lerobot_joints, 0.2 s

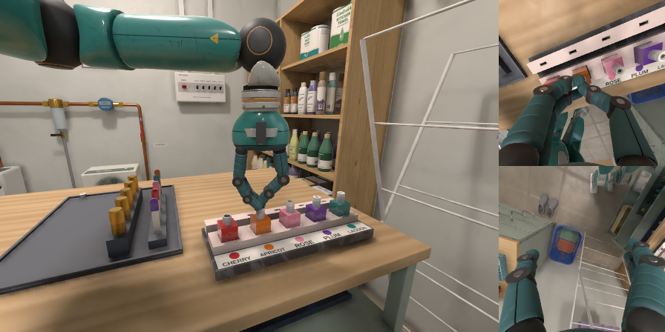R joints 156 -14 116 111 50 98 27, 328 -271 377, 0 0 -100, 0 100 0, 126, tips 0 -75 146, 12 74 147, -12 74 147. L joints 72 77 -62 111 -90 86 4, 424 293 94, 1 0 -100, 69 -73 1, 0, tips 0 2 143, 12 -4 146, -12 -4 146. Torso joints 483. Base. Head 45 14. Camera 173 66 239, 68 69 -25, 71 -70 0
{"right_j1.pos": 155.6, "right_j2.pos": -13.5, "right_j3.pos": 116.1, "right_j4.pos": 111.4, "right_j5.pos": 49.8, "right_j6.pos": 98.3, "right_j7.pos": 26.6, "right_grip.pos": 100, "right_thumb_x.pos": 0.0, "right_thumb_y.pos": -74.9, "right_thumb_z.pos": 145.6, "right_index_x.pos": 11.5, "right_index_y.pos": 73.7, "right_index_z.pos": 146.7, "right_middle_x.pos": -11.5, "right_middle_y.pos": 73.7, "right_middle_z.pos": 146.7, "left_j1.pos": 71.6, "left_j2.pos": 76.7, "left_j3.pos": -62.0, "left_j4.pos": 111.3, "left_j5.pos": -90.0, "left_j6.pos": 85.7, "left_j7.pos": 4.0, "left_grip.pos": 0, "left_thumb_x.pos": 0.0, "left_thumb_y.pos": 2.1, "left_thumb_z.pos": 143.1, "left_index_x.pos": 11.5, "left_index_y.pos": -3.9, "left_index_z.pos": 146.1, "left_middle_x.pos": -11.5, "left_middle_y.pos": -4.1, "left_middle_z.pos": 145.8, "t1.pos": 482.9, "forward.pos": 0.0, "left.pos": 0.0, "turn_left.pos": 0.0, "pan.pos": 45.4, "tilt.pos": 14.3}

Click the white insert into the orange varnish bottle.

{"right_j1.pos": 155.9, "right_j2.pos": -13.6, "right_j3.pos": 115.9, "right_j4.pos": 111.3, "right_j5.pos": 49.7, "right_j6.pos": 98.5, "right_j7.pos": 26.7, "right_grip.pos": 100, "right_thumb_x.pos": 0.0, "right_thumb_y.pos": -74.9, "right_thumb_z.pos": 145.6, "right_index_x.pos": 11.5, "right_index_y.pos": 73.6, "right_index_z.pos": 146.8, "right_middle_x.pos": -11.5, "right_middle_y.pos": 73.6, "right_middle_z.pos": 146.8, "left_j1.pos": 71.1, "left_j2.pos": 76.4, "left_j3.pos": -62.5, "left_j4.pos": 111.1, "left_j5.pos": -90.5, "left_j6.pos": 85.4, "left_j7.pos": 4.0, "left_grip.pos": 0, "left_thumb_x.pos": 0.0, "left_thumb_y.pos": -3.7, "left_thumb_z.pos": 141.0, "left_index_x.pos": 11.5, "left_index_y.pos": 2.9, "left_index_z.pos": 143.2, "left_middle_x.pos": -11.5, "left_middle_y.pos": 1.3, "left_middle_z.pos": 143.8, "t1.pos": 481.9, "forward.pos": -0.1, "left.pos": 0.2, "turn_left.pos": 0.0, "pan.pos": 45.2, "tilt.pos": 14.3}
